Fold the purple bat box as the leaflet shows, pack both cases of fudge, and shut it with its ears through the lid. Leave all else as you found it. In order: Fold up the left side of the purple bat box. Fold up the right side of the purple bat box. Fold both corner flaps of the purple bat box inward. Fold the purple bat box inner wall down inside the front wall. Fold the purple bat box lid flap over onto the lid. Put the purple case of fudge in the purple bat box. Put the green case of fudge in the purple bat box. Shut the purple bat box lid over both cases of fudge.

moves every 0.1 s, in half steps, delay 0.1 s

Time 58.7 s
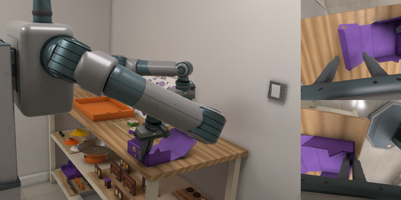C514 R500646566482594529416500446009e544569469 L542615609500600500416500446076e462553639

hold
L498494500
L498496500
hold
R498500500500500500515 L493498507
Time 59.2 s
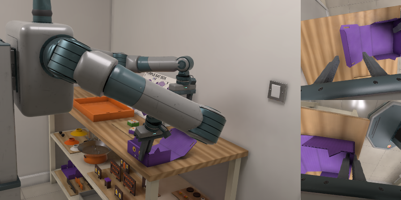C514 R500646566482594529416500446009e544569469 L542612610500600500416500446076e462552639

L462498540500490500500e468498538
L428498580500480500500
L395504608500472500500
R496492500 L374512616500470500500
R501466492 L364522614500470500500
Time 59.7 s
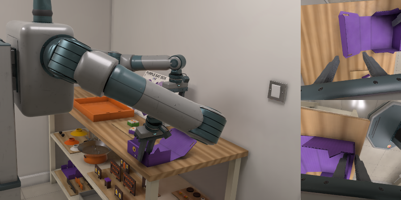C514 R500646566481594529416500446024e544569469 L529613624500600500423500436076e449553652

R508438481 L359532606500470500504
R515420474 L358544596500470502500
R515420474 L357554590500468502500e359526568
R508442481508498497500 L360568582500466502497
R498468486515498492489 L367580573500464502500
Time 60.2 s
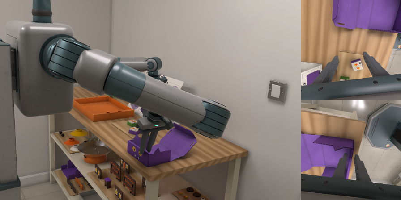C514 R502633562482594530416501446024e546562464 L502622643501600501438501421077e421559668

R493486493523498489500 L395586554498474502500
R491494493527498489487 L427578534
R491498493529498489500 L462556518500494500500
R491500493527498489500 L483530506
R493506495519500492500
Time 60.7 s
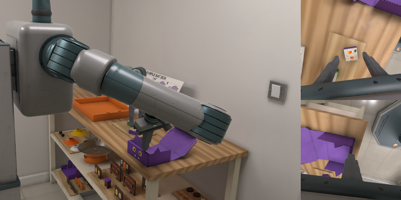C514 R501632561488589545417516446000e543565454 L488635651500600500448500415077e406565672

R496514496511500495500
R496520498
R498522498
R498516498
hold
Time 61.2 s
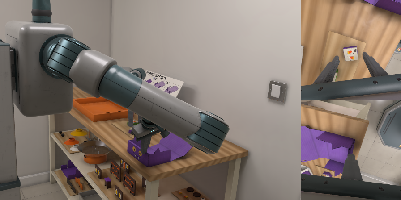C514 R500634561490586549418521447000e541568451 L488636651500600500448500415077e405565672

hold
hold
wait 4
L502498500
hold
hold
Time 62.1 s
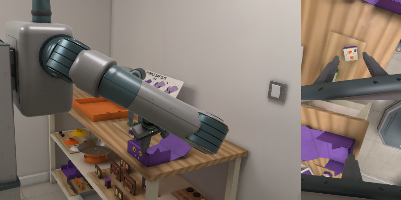C514 R500634561490586550418522447000e541569450 L488636651500600500448500415077e406565671

hold
L498498498
hold
L498508498
L498524498
L496540498
L496550500
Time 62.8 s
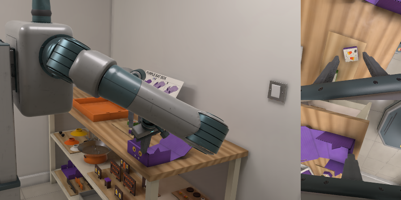C514 R500634561490586550418522447000e541569450 L488639651500600500448500415077e406566671

L498550500
L498542500500500500500
L498530498
hold
hold
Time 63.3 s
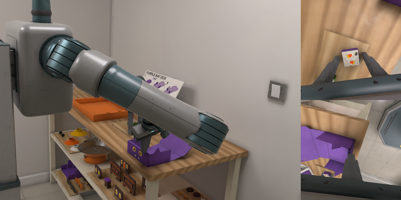C514 R500634561490586550418522447000e541569450 L488647651500600500448500415077e405570670

L500502498
hold
L500500498500500500460
L498498498500500500460
L498498498500500500460
